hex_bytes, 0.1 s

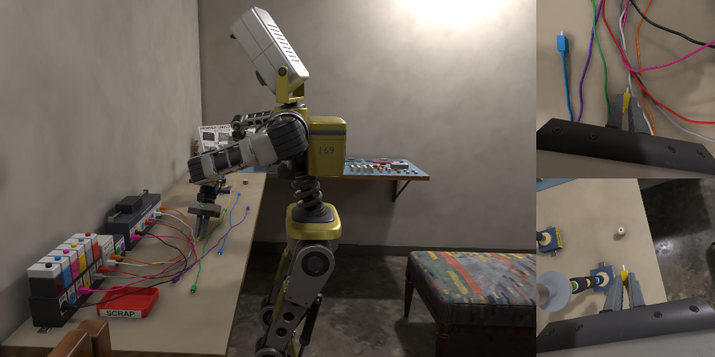R -134 397 1882, 3 91 42, 100 0 -6, 11. L -246 560 1291, -15 91 -39, -94 -1 34, 11. Base. Camera 579, 0 26 97, 100 -1 0

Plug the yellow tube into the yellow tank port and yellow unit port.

800800800800800800FFF80D8007E3800800800FFF800800800
